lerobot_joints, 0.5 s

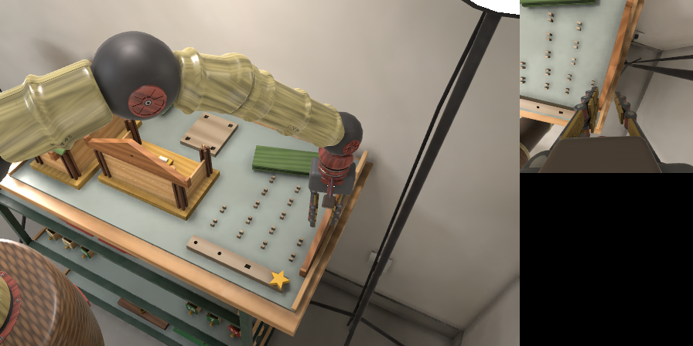R joints 23 44 25 61 0 49 -57, 703 -282 147, 0 0 -100, 56 -83 0, 32. Torso joints 378. Base. Camera 166 -571 1025, 47 43 -77, 68 -73 0
{"j1.pos": 22.9, "j2.pos": 43.9, "j3.pos": 25.5, "j4.pos": 61.5, "j5.pos": 0.2, "j6.pos": 48.7, "j7.pos": -56.9, "grip.pos": 24, "t1.pos": 377.8, "forward.pos": 0.0, "left.pos": 0.0, "turn_left.pos": 0.0}

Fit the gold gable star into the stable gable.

{"j1.pos": 22.6, "j2.pos": 45.5, "j3.pos": 24.8, "j4.pos": 60.0, "j5.pos": 0.1, "j6.pos": 49.5, "j7.pos": -56.6, "grip.pos": 24, "t1.pos": 377.8, "forward.pos": -122.7, "left.pos": -2.3, "turn_left.pos": 0.1}
